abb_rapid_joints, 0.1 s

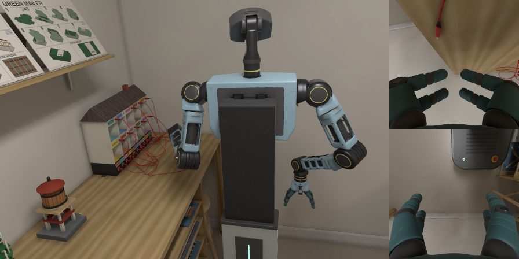R joints -6 32 -44 91 20 -64 -48, 265 -200 728, 0 0 -100, 0 100 0, 112, tips 19 -66 131, 19 66 131, -19 66 131, -19 -66 131. L joints -22 3 32 115 44 -61 -134, 416 383 948, 71 -13 -69, 18 98 0, 18, tips 19 17 109, 19 -18 109, -19 -17 109, -19 17 109. Torso joints 861. Base. Camera -1128 -127 1681, 89 28 -36, 27 -96 -8
T_ROB_R: MoveAbsJ [-6.5,32.3,-44.2,90.7,19.7,-64.0,-48.4], vmax, fine, tool0;
T_ROB_R: g_MoveTo 111.7;
T_ROB_R: Set_thumb [18.6,-65.9,131.1];
T_ROB_R: Set_index [18.6,65.7,131.2];
T_ROB_R: Set_middle [-18.6,65.7,131.2];
T_ROB_R: Set_ring [-18.6,-65.7,131.2];
T_ROB_L: MoveAbsJ [-22.2,3.3,31.8,115.3,44.4,-61.3,-133.6], vmax, fine, tool0;
T_ROB_L: g_MoveTo 18.4;
T_ROB_L: Set_thumb [18.5,17.1,109.1];
T_ROB_L: Set_index [18.6,-17.5,109.0];
T_ROB_L: Set_middle [-18.6,-17.0,108.8];
T_ROB_L: Set_ring [-18.6,16.7,109.1];
Set_torso [861.0];
Set_base [0.0,0.0,0.0];

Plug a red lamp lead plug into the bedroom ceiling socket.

T_ROB_L: MoveAbsJ [-23.8,6.7,29.0,109.2,53.5,-60.4,-145.9], vmax, fine, tool0;
T_ROB_L: g_MoveTo 18.7;
T_ROB_L: Set_thumb [18.5,16.9,109.1];
T_ROB_L: Set_index [18.6,-17.7,109.1];
T_ROB_L: Set_middle [-18.6,-17.2,108.9];
T_ROB_L: Set_ring [-18.6,17.0,109.3];
Set_base [-0.1,0.2,0.0];
